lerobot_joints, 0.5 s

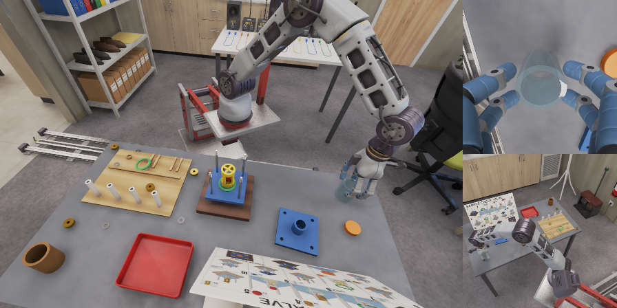R joints -14 33 93 0 54 49, 888 143 865, 0 -1 -100, 82 -57 0, 50, tips 18 -33 146, 18 33 147, -18 33 146, -18 -33 146. Torso joints 291. Base. Camera 1062 -397 1422, -60 31 -73, 43 90 4
{"j1.pos": -14.1, "j2.pos": 32.9, "j3.pos": 93.3, "j4.pos": -0.4, "j5.pos": 53.8, "j6.pos": 49.0, "grip.pos": 40, "thumb_x.pos": 18.3, "thumb_y.pos": -32.6, "thumb_z.pos": 146.3, "index_x.pos": 18.4, "index_y.pos": 33.3, "index_z.pos": 146.5, "middle_x.pos": -18.4, "middle_y.pos": 33.4, "middle_z.pos": 146.5, "ring_x.pos": -18.4, "ring_y.pos": -32.8, "ring_z.pos": 146.5, "t1.pos": 291.2, "forward.pos": 0.0, "left.pos": 0.0, "turn_left.pos": 0.0}

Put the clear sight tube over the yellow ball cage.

{"j1.pos": -14.1, "j2.pos": 32.9, "j3.pos": 93.3, "j4.pos": -0.4, "j5.pos": 53.8, "j6.pos": 49.0, "grip.pos": 20, "thumb_x.pos": 18.3, "thumb_y.pos": -17.9, "thumb_z.pos": 143.7, "index_x.pos": 18.4, "index_y.pos": 12.7, "index_z.pos": 141.9, "middle_x.pos": -18.4, "middle_y.pos": 11.9, "middle_z.pos": 141.1, "ring_x.pos": -18.4, "ring_y.pos": -12.5, "ring_z.pos": 141.8, "t1.pos": 291.2, "forward.pos": -0.1, "left.pos": -0.1, "turn_left.pos": 0.0}
